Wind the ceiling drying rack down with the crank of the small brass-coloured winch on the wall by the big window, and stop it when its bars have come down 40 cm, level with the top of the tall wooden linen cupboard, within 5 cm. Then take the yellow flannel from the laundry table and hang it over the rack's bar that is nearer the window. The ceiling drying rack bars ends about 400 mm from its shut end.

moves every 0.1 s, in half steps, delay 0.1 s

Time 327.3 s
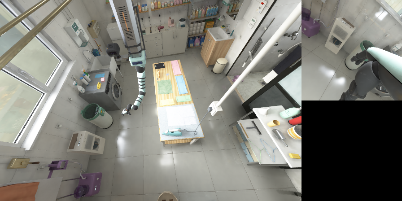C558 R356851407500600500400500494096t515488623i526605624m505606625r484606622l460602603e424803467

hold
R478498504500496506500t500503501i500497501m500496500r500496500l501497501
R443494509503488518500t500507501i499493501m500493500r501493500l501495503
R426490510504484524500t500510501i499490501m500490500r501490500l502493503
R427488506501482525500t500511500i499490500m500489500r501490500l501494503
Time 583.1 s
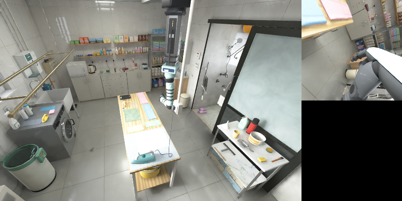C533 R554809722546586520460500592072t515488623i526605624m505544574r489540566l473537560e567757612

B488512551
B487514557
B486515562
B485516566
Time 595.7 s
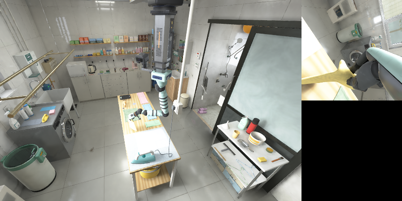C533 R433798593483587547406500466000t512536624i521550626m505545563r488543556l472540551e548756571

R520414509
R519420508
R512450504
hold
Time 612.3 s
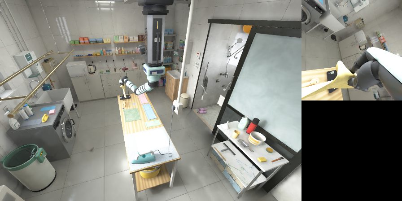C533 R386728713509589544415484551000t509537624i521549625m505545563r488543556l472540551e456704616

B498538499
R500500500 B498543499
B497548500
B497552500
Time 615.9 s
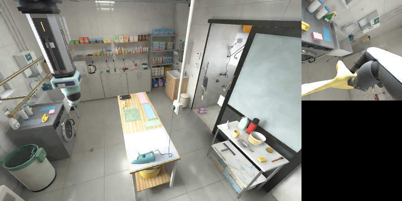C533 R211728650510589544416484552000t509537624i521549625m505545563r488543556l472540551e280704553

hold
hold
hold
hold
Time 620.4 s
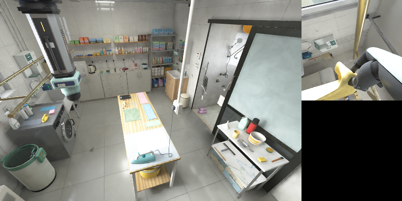C533 R199614661484557581428437530000t509537624i521550625m505545563r488543556l472540551e266658567

R492416473513500514500
R490420467511498513500
R490422463509496512500
R491424461509496512500
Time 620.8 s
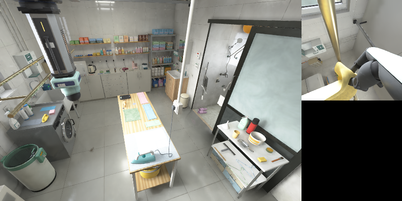C533 R197597655478549585434429524000t509538624i521550625m505545563r488543556l472540551e263651565

R492422459509496512500
R492424457509496512500
R488428455509494509500
R485436453507492508500
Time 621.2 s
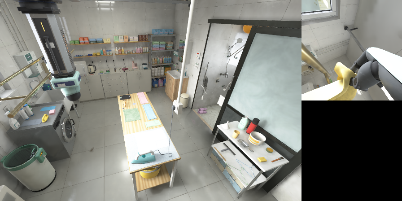C533 R195580646471540587439422516000t508538624i521550625m505545563r488543556l472540551e260645562

R476440448507492508500
R468448446508490507500
R469448444506490506500
R469450444504490505500
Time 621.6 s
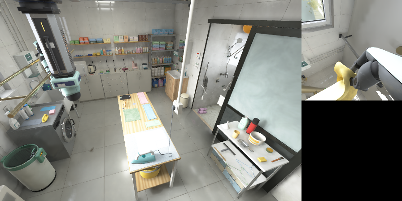C533 R188566633463533587443418507000t508538624i521550625m505545563r488543556l472540551e256639557

R469448440505490507500
R471452441505488507500
R471454441504488505500
R469458444505490503500
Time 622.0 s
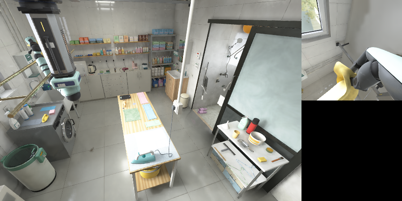C533 R182556621455529585446416500000t508538624i521550625m505545563r488543556l472540551e252633551

R462466445505490503500
R457476449504488502500
R451484448502488501500
R447490451502488501500
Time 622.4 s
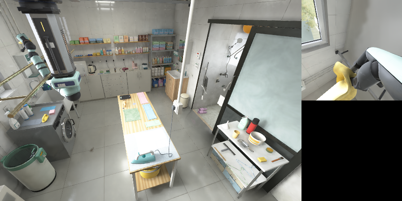C533 R173549609448526582448415494000t509538624i521550625m505545563r488543556l472540551e249627545

R452496458503490499500
R460504469501492498500
R473514495497496496500
R487526520494500494500
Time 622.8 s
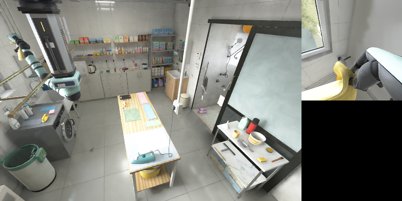C533 R162549601443526578447416490000t509538624i521550626m505545563r488543556l472540551e247625541

R500536541492504493500
R508544552492506493500
R512546557490508493500
R515548556490508493500
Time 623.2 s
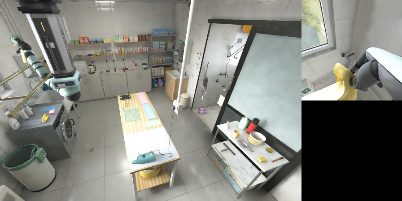C533 R163558611448534578443418497000t509538624i521550626m505545563r488543556l472540551e249626545

R517548557489508494500
R515544552489508494500
R511524531
R503508511499502497500
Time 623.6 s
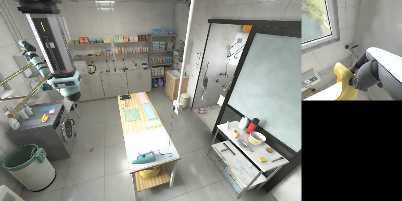C533 R167568622454542578439421506000t509538624i521550625m505545563r488543556l472540551e252629550

hold
hold
hold
hold
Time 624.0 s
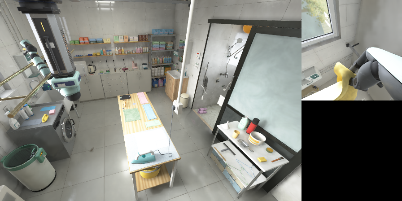C533 R167568623455542579439421507000t509538624i521550625m505545563r488543556l472540551e252628549

hold
hold
hold
hold
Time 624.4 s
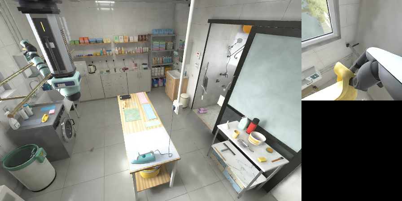C533 R167568623455542579439421507000t509538624i521550625m505545563r488543556l472540551e252628549

hold
hold
hold
hold
